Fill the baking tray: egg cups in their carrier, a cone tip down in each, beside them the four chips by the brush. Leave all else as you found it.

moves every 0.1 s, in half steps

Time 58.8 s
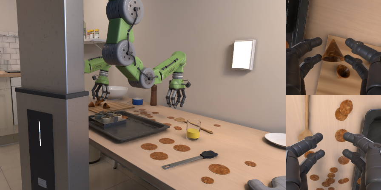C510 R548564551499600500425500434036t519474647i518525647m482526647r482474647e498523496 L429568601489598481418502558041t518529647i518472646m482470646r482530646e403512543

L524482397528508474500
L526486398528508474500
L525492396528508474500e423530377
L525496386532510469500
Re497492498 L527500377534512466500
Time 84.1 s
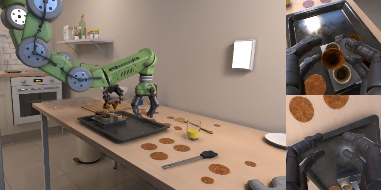C510 R503564492500600500407500463036t519474647i518525647m482526647r482474647e437522457 L462562557534555423407504462042t518530646i518471646m482470646r482530647e386508554

L526500447477482500500e494520478
L512500474e497510490
L503500490e500504497
L500498497498500499500e502500501
Le502500501
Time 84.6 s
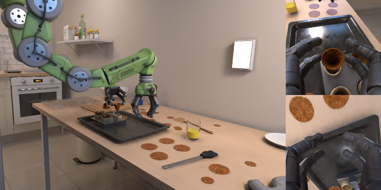C510 R503564492500600500407500463036t519474647i518525647m482526647r482474647e437522457 L466562550540547421411500455042t518530647i518471646m482470646r482530647e385511551

hold
hold
hold
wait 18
L497518500
L496536499498500499500
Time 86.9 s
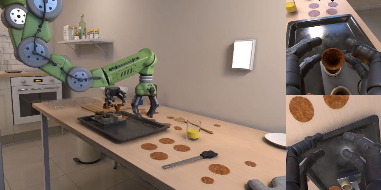C510 R503564492500600500407500463036t519474647i518525647m482526647r482474647e437522457 L465565550539547421410500455042t518530646i518471646m482470646r482530647e385511551

L496544499
L498542499
L498536499
L498528499
L498516499t500501500i500499500m500501500r500499500
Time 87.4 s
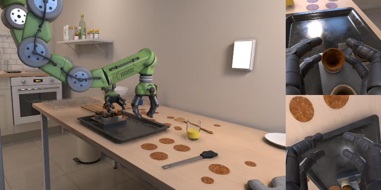C510 R503564492500600500407500463036t519474647i518525647m482526647r482474647e437522457 L466574550540546420411500455042t518530647i518471646m482470646r482530647e387514553

L497510500t500503500i500496500m500498500r500502500
Lt500504500i500495500m500496500r500503500
Lr500504500
Lt500502500i500497500
Lr500501500
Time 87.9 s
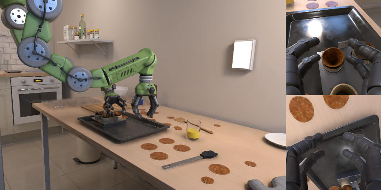C510 R503564492500600500407500463036t519474647i518525647m482526647r482474647e437522457 L465575550540546421411500455051t518534646i518467646m482466646r482534647e388514553

hold
hold
hold
L497472500501500498500
L494448508506504499500t500502500i500498500m500498500r500502500
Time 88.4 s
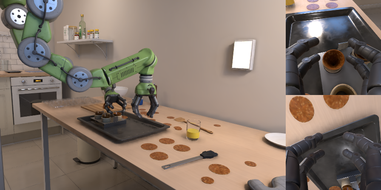C510 R503564492499600500407500463036t519474647i518525647m482526647r482474647e437522457 L465572551540547421411501455052t518534646i518466646m482466646r482534647e387514553

L479450537522518494500
L463472567537534491500
L456490587547544488500
L453498593550548488500
L452502592550548488500
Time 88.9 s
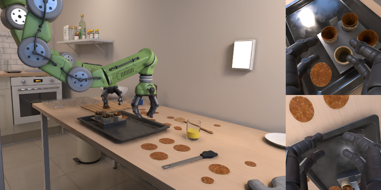C510 R503564492500600500407500463036t519474647i518525647m482526647r482474647e438522457 L455568570521570432402519489055t518536646i518464646m482464646r482536647e388507558

L452502592553548488500
L450502590553546488500
L450502588553546488500
L450504588553546488500
L449506589554548489500
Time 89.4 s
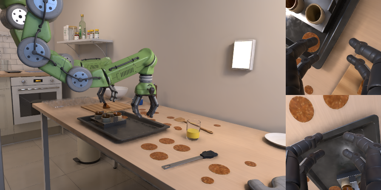C510 R503564492500600500407500463036t519474647i518525647m482526647r482474647e437522457 L443569594509593464411524539055t518536646i518464646m482464646r482536647e385509559

L449506589554546489500
L450506588553546488500
L451506586550546488500
L452506582549542490500
L461504563540534491500
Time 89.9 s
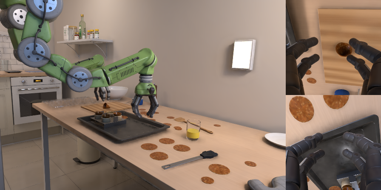C510 R503564492500600500407500463036t519474647i518525647m482526647r482474647e437522457 L431571617513599502435507576055t518536646i518464646m482464646r482536647e377520556

L471502544529524495500
L484502523517512498500
hold
hold
hold
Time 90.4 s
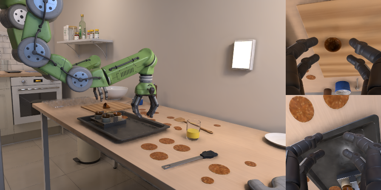C510 R503564492500600500407500463036t519474647i518525647m482526647r482474647e437522457 L428571621515598511442500581055t518536646i518464646m482464646r482536647e373524554

hold
hold
L502530501
L505560504501500498500
L508568503
L508554503t500497500i500503500m500503500r500497500
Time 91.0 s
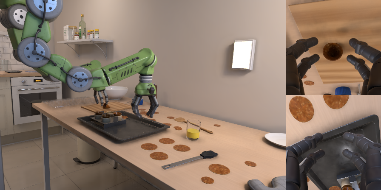C510 R503564492500600500407500463036t519474647i518525647m482526647r482474647e437522457 L429581622515598511442500581055t518536646i518464646m482464646r482536647e374525554

L504534501t500492500i500508500m500508500r500492500
L500516500t500498500i500501500m500502500r500498500
Lt500499500i500503500m500503500r500497500
Lt500498500i500502500m500502500r500498500
Lt500495500i500505500m500505500r500495500
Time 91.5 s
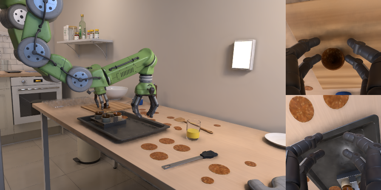C510 R503564492500600500407500463036t519474647i518525647m482526647r482474647e437522457 L430586622516598511442500581047t518531647i518469646m482469647r482531647e374526554

Li500505500m500505500r500495500
Lt500495500i500505500m500499500r500500499
Lt500499500i500501500m500503499r500497499
hold
hold
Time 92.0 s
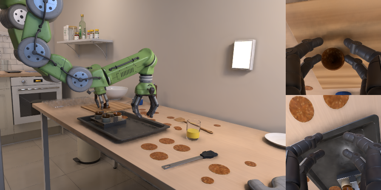C510 R503564492500600500407500463036t519474647i518525647m482526647r482474647e437522457 L430586623516598511442500581036t518526647i518474646m482470646r482530646e374526554

hold
hold
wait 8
L500474497
L502450491494496501500
L512444469482482504500
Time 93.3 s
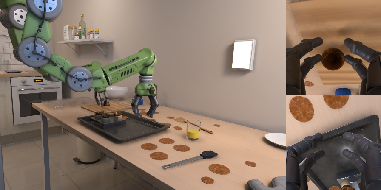C510 R503564492500600500407500463036t519474647i518525647m482526647r482474647e437522457 L430580621515598509440502580037t518527647i518473646m482470646r482530646e374525554

L522454446465466509500e530468520
L528466431456458511500e538462527
L532474426453454512500
L530480425452454513500
L529480424452454513500
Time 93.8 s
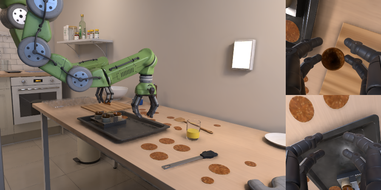C510 R503564492499600500407500463036t519474647i518525647m482526647r482474647e437522457 L438573603508597476414519547037t518527647i518473646m482470646r482530646e381516558

L527480422451452510500
L527480422451452510500
L527482422451452510500
L529480424451452510500
L527482422450452512500
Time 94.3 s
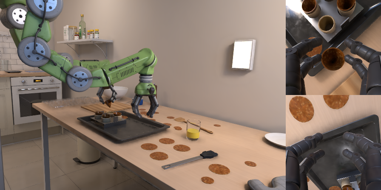C510 R503564492500600500407500463036t519474647i518525647m482526647r482474647e437522457 L446568583517581444402519498037t518527647i518473646m482470646r482530646e384508560

L527482422451452510500
L526484421451454510500
L523484424454456510500
L519486439463464509500
L513490457474474505500
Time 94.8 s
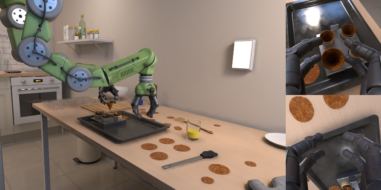C510 R503564492500600500407500463036t519474647i518525647m482526647r482474647e437522457 L453563565535560428409503459037t518527647i518473646m482470646r482530646e380509555

L506494476486486502500
hold
L498498499497500500500
hold
hold
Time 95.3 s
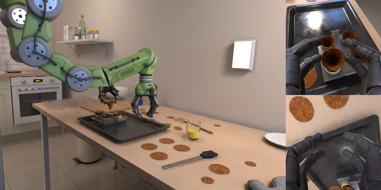C510 R503564492500600500407500463036t519474647i518525647m482526647r482474647e437522457 L453563563537557427411500455037t518527647i518473646m482470646r482530646e379509553

hold
hold
hold
L498500499
hold
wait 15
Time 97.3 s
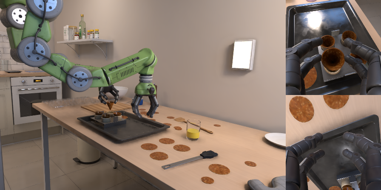C510 R503564492500600500407500463036t519474647i518525647m482526647r482474647e437522457 L453563563537557427411500455037t518527647i518473646m482470646r482530646e379509553

L500516497
L498536496
L498544496
L498540499
L498534499e505516506
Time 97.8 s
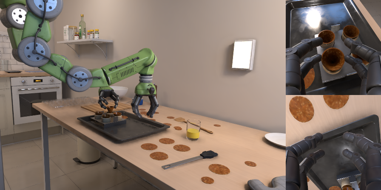C510 R503564492500600500407500463036t519474647i518525647m482526647r482474647e437522457 L453571563537557426410500456037t518527647i518473646m482470646r482530646e381512554

Re503500502 L497526500e504516505
L498516499t500502500i500498500m500501500r500499500
L498508499t500505500i500495500m500498500r500502500
Lt500507500i500493500m500496500r500504500
Lm500496500r500504500
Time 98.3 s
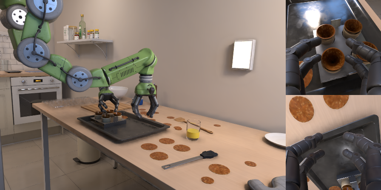C510 R503564492500600500407500463036t519474647i518525647m482526647r482474647e437522457 L453576563537557426411500455045t518531647i518469647m482468646r482531646e381514555

hold
Lm500499500
R502500497 L498494499
R518506486 L498478499
R541512473500498500500 L498458499
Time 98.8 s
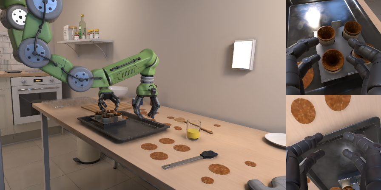C510 R506565491499600500407500463036t519474647i518525647m482526647r482474647e438522457 L453573563537557427411500455051t518534647i518466646m482466646r482534646e381514554

R566522457500494500500 L498438499498500499500
R584528446501494498500 L498426499
R596532438500494497500 L498436499
R599534435500494497500 L498454499
R596532438500494497500 L498476499
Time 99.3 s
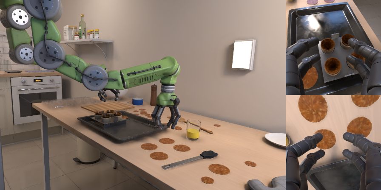C510 R529574477498600500409499458036t519474647i518526647m482526647r482474647e454520456 L453558563537557427411501455051t518534647i518466646m482466646r482534646e379508553

R588528445501494496500
R567520456
R543514470501496496500
R519504485
hold
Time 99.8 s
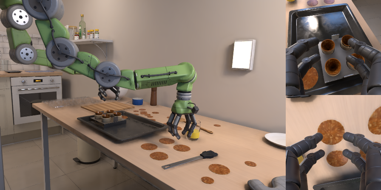C510 R542578468500600501411500455036t519474647i518526647m482526647r482474647e466516454 L454558563537556426411500455051t518534647i518466646m482466646r482534646e379508553

R497498500
hold
hold
hold
hold
R497496500 L497500500
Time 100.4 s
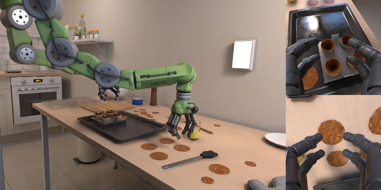C510 R542578469500600500411501455036t519474647i518526647m482526647r482474647e466517454 L454558563537556426411500455051t518534647i518466646m482466646r482534646e379508553

hold
hold
hold
R502522501
R506546502499502502500
R506554502
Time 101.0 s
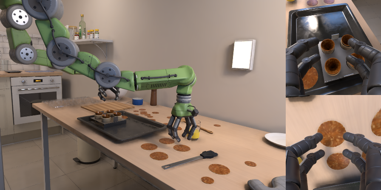C510 R543583469500600500410500455036t519474647i518526647m482526647r482474647e467517455 L453558563537556426411500455051t518534647i518466646m482466646r482534646e379508553

R504546501
R498536499
R496524499
R496512499
hold
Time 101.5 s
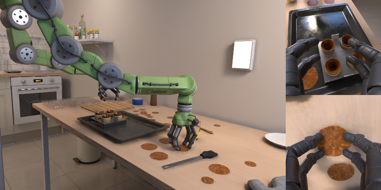C510 R544591469500600500410500456036t519474647i518526647m482526647r482474647e469517455 L453558563537556426411500455051t518534647i518466646m482466646r482534646e379508553

hold
Rt500503500i500498500m500497500r500503500
Rt500509500i500492500m500492500r500508500
Rt500512500i500488500m500488500r500512500
Rt500512500i500488500m500488500r500512500
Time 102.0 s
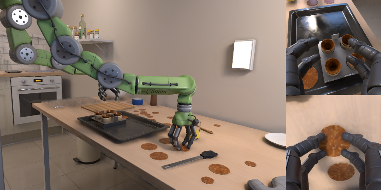C510 R544591469500600500410500456024t519481647i518521647m482521647r482480647e469517455 L453558563537556426411500455051t518534647i518466646m482466646r482534646e379508553

Rt500506500i500493500m500495500r500505500
Rt500505500i500495500m500495500r500505500
Rt500503499i500497499m500496499r500503499
Rt500506498i500492497m500491497r500509497
Rt500510496i500487495m500486495r500513495
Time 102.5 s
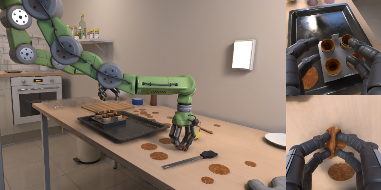C510 R544591469500600500410500456007t519489646i518512646m482512646r482488646e468518455 L454558563537556426411500455051t518534647i518466646m482466646r482534646e379508553

Ri500488495m500488495r500513495
Rm500491496
Ri500492497m500492497r500509497
Ri500493497r500508497
Rt500505498i500493498m500493497r500507497
Ri500494498
Rt500504499i500495499m500495498r500505498
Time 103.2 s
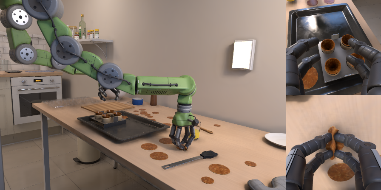C510 R544591469500600500410500456000t519492645i518508645m482508645r482492645e468518455 L454558563537556426411500455051t518534647i518466646m482466646r482534646e379508553

Rt500503499
Ri500496499m500496499r500504499
Rt500502499i500497499m500497499r500503499
Rt500501500i500499500m500498500r500502500
Rm500499500r500501500
Ri500501500m500500501
R496502499i500499500m500499500
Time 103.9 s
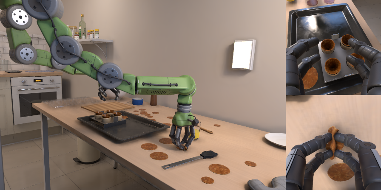C510 R544591469500600500410500456001t519492646i518509645m482509645r482492646e468518455 L454558563537556426411500455051t518534647i518466646m482466646r482534646e379508553

R493482502t500505499i500494498m500494498r500506498
R488454509t500508497i500489496m500489495r500511495
R467440536
R439442572t500508496i500488495m500489495r500512495
R417458598
